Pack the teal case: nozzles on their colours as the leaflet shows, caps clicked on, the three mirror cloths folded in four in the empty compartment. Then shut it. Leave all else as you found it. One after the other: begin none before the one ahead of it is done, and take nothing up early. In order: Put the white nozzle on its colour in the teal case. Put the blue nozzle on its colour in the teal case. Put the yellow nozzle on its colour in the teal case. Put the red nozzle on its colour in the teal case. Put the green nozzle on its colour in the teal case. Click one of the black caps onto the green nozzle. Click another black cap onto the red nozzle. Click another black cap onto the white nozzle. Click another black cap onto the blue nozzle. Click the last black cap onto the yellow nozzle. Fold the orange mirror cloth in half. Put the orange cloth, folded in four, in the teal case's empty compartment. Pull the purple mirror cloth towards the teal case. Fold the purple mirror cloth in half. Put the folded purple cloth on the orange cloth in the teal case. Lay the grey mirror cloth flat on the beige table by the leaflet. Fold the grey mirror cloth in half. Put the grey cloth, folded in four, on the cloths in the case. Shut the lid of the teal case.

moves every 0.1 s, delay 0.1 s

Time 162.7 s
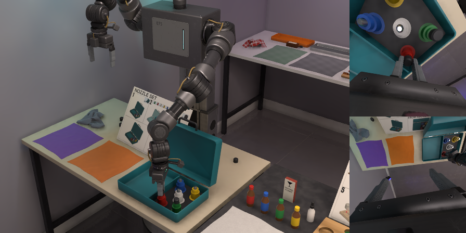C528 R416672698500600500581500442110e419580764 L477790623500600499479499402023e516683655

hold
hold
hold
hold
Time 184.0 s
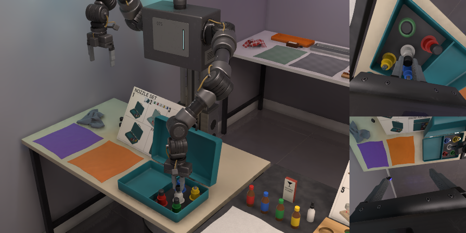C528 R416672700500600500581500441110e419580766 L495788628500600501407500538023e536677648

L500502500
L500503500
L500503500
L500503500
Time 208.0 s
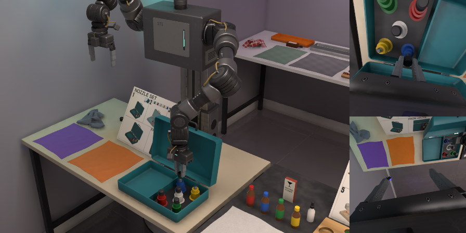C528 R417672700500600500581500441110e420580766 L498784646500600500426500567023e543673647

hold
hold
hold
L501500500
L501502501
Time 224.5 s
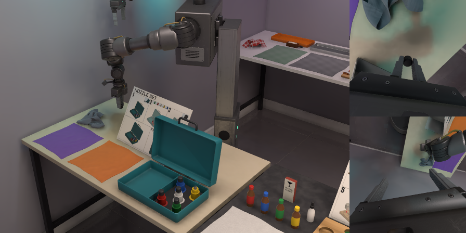C528 R419672857500600500474500403110e483581878 L416781817500600500541500591023e416678767

L500449500
L500450500e495463495
Re500500500 L500449500e497461495
L500449499e499457496
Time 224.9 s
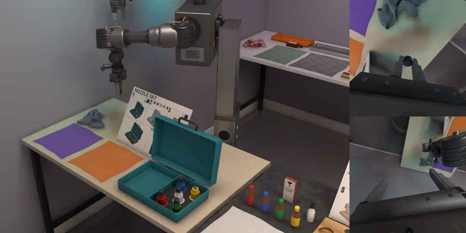C528 R419672857500600500474500403110e483581878 L416759818500600500541500591023e412663763

L499448498e501451495
L499451494e502457490
L494456483e503459481
L489466471500499499500e504463472
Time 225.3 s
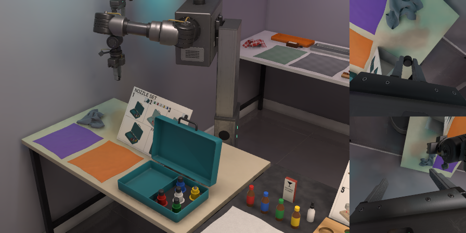C528 R419672857500600500474500403110e483581878 L415737816499600500541500591023e413644760

L485477461e503474462
L483487455500498500500e502487457
L482492452500498500500e503493455
L482493452500498500500
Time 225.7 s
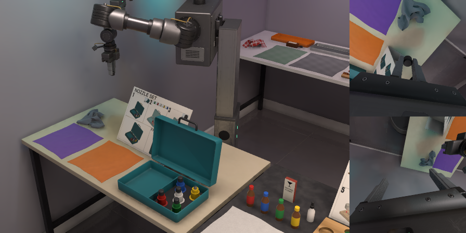C528 R419672857500600500474500403110e483581878 L409726801500600500539500592023e413632745

L482492453
L483492453499499500500
L483493453499498500500
L482492453500498500500
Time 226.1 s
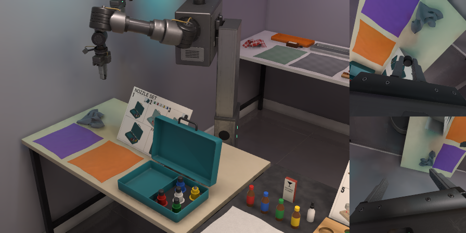C528 R419672857500600500474500403110e482581878 L401723781500600500537500593023e416631726

L482493453500498500500e513495466
L482493453
L483492453499498500500
L483492454
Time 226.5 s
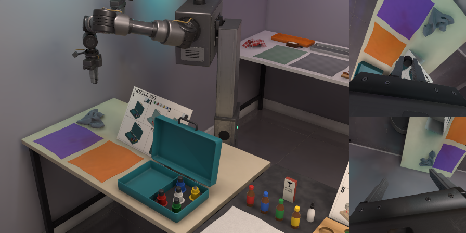C528 R419672857500600500474500403110e483580878 L392720761500600500535499594023e421629711

L485493459500498500500
L487495466
L490496474
L493497482
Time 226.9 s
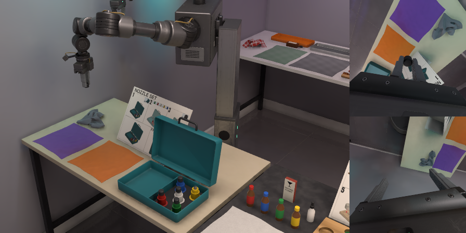C528 R419672857500600500474500403110e482580878 L385717743500600501533499595023e425630701

L496498491
L499499497
hold
hold
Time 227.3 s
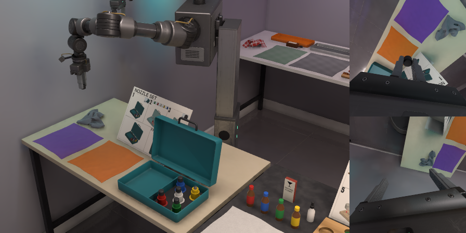C528 R419672857500600500474500403110e482580878 L383717738500600500533500595023e426630699

hold
B501500504
L500500501 B502500512
B504500522
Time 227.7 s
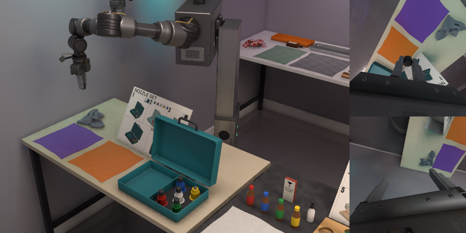C528 R418672855500600500476500403110e481580877 L384716736500600500531500595023e427630697

L500500499500499500500 B506500531
R499500497 L500501497 B508500538
B509500546
B511500553
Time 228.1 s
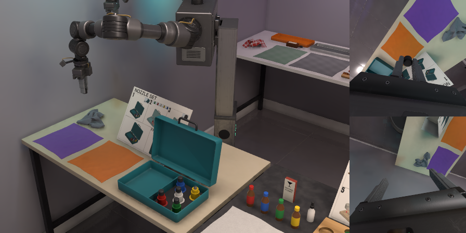C528 R411672844500600500485500401110e473581873 L388717722500600500521500598023e434630690

B512501560
L501499499 B513501565
B514501570
L501500499 B515501574
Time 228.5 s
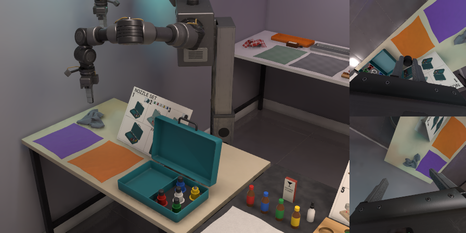C528 R400672820500600500504500400110e457581861 L400716696500600500503500600023e451630673

B516501578
R500500499 B516501581
B516501581
B517501581
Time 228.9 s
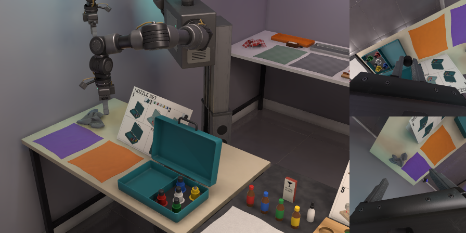C528 R392672783500600500530500405110e435581835 L426717663500600500476500597023e484630654

R502499500 B517501581
B516501579
B515501576
B514501572
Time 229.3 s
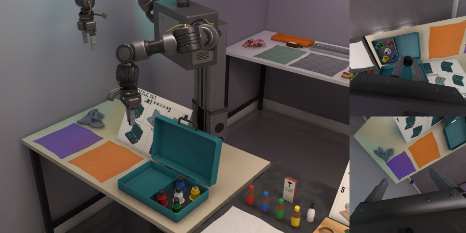C528 R394672753500600500550500413110e425581816 L452717643500600500456500590023e507630647

B514501568
B513501562
R499500502 B511501556
B510501550
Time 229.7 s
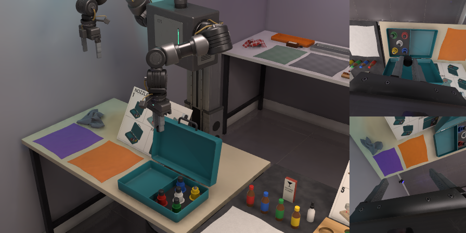C528 R402672723500600500568500427110e418581788 L484717629500600500437500577023e540630645

L499499501 B508501541
B507501533
B505501525
B503500516
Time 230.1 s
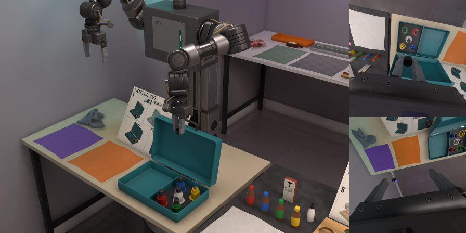C528 R408672710500600500575500434110e417581777 L498717625500600500429500571023e551630646

R498500502 L498499501 B502500508
L498499502
hold
hold
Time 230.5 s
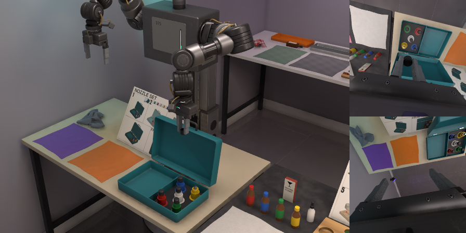C528 R409672708500600500576500435110e417581774 L501717624500600500428500569023e555630647

hold
hold
L503509501
L505519502
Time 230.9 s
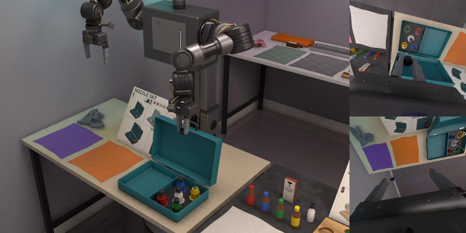C528 R409672708500600500576500435110e417581774 L501718625500600500428500569023e555630647

L507528502500499500500
L510533502
L511539503500499500500
L512542504500499501500
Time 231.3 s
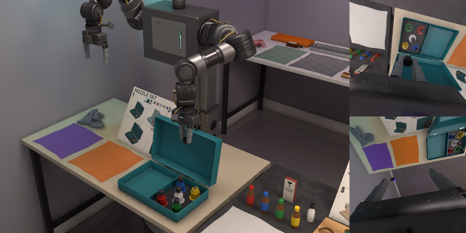C528 R409672708500600500576500435110e417581774 L504730625500600500427500568023e557636645

L512543506
L511542507499499500500e509528498
L510541508
L509542509
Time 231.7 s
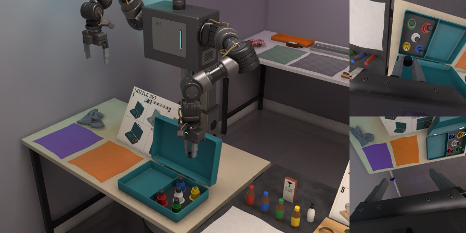C528 R409672708500600500576500435110e417581774 L510751628500600500426500567023e560650644

L509542510
L509542509
L506537506e504529502
L503532504e501526502
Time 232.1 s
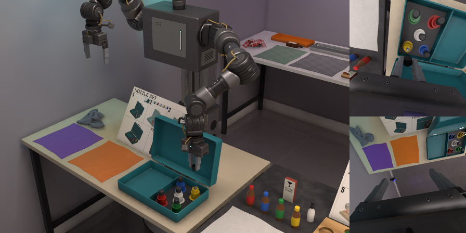C528 R409672708500600500576500435110e417581774 L513766631501600500426500567023e560658644

L501525502e496517501
L500517501
L500508500
hold
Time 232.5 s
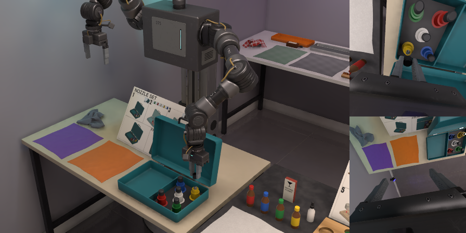C528 R409672708500600500576500435110e417580774 L514776632500600500426500567023e559667644

hold
hold
hold
L500503500
L500507500
